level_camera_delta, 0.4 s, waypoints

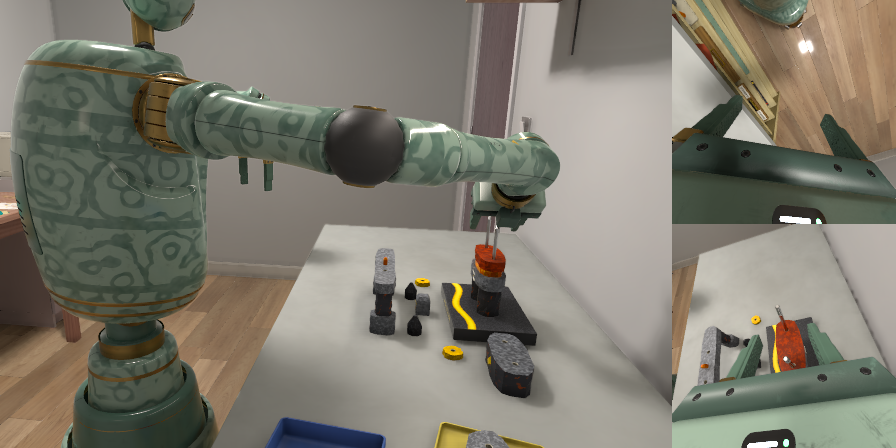R 301 225 855, 9 64 76, 99 0 -12, 64. L -215 238 1283, 0 100 0, -67 0 75, 110. Base. Camera 422, 1 26 96, 100 -2 0

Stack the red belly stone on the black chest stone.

R500560499500499500500 B500500500
